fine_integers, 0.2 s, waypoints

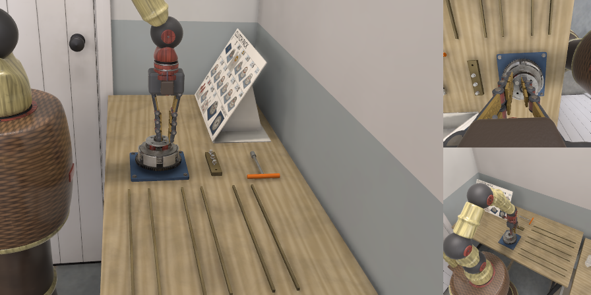R 451 43 939, 0 -1 -100, -100 -10 0, 18. Base. Camera 469 -1273 1544, 10 89 -44, 100 -8 6
45125,4339,93864,23244,-21054,51,1811,0,0,0

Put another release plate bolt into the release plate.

46000,4446,95128,23259,-21067,57,1814,9,-12,-2
